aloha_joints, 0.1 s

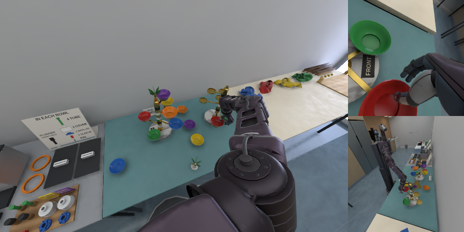R joints 54 67 -101 40 94 -58 114, 320 -621 112, 18 20 -96, -69 -68 -27, 28, tips 12 19 105, 20 60 105, 5 59 105, -9 34 55, -18 32 50. Torso joints 784. Base. Head -36 49. Camera 114 -49 762, 53 -38 -76, -58 -81 0
[0.935, 1.164, -1.760, 0.696, 1.634, -1.019, 1.994, 0.35, 0.012, 0.019, 0.105, 0.020, 0.060, 0.105, 0.005, 0.059, 0.105, -0.009, 0.034, 0.055, -0.018, 0.032, 0.050, 0.784, 0.000, 0.000, 0.000, -0.620, 0.860]

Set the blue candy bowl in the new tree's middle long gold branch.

[0.947, 1.182, -1.761, 0.722, 1.623, -1.027, 2.002, 0.35, 0.012, 0.018, 0.104, 0.021, 0.060, 0.105, 0.005, 0.059, 0.105, -0.009, 0.034, 0.055, -0.018, 0.032, 0.050, 0.784, 0.000, 0.000, 0.000, -0.619, 0.860]
